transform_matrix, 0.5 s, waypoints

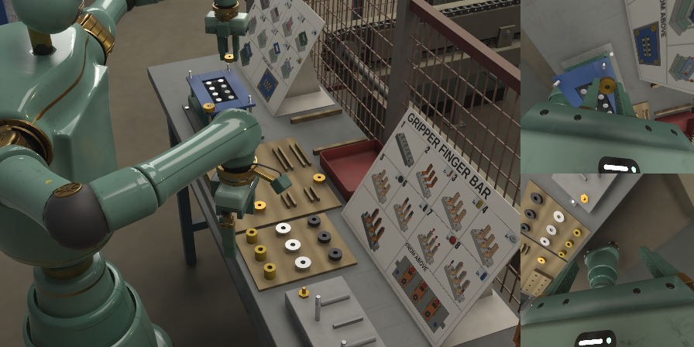R 471 -245 220, 0 0 -100, -17 -99 1, 110. L 353 528 158, 2 -2 -100, 99 -16 2, 27. Base. Camera 607 -1144 1041, -8 79 -61, 100 9 -2
right matrix: 0.985 -0.172 -0.005 0.471 -0.172 -0.985 -0.005 -0.245 -0.004 0.005 -1.000 0.220; gripper: 0.110
left matrix: 0.155 0.988 0.017 0.353 0.988 -0.155 -0.016 0.528 -0.013 0.019 -1.000 0.158; gripper: 0.027
base: 0.000 0.000 0.000

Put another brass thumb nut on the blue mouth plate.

right matrix: 0.985 -0.172 -0.005 0.472 -0.173 -0.985 -0.005 -0.246 -0.004 0.006 -1.000 0.220
left matrix: 0.003 1.000 0.011 0.346 1.000 -0.003 -0.010 0.550 -0.010 0.011 -1.000 0.145; gripper: 0.000
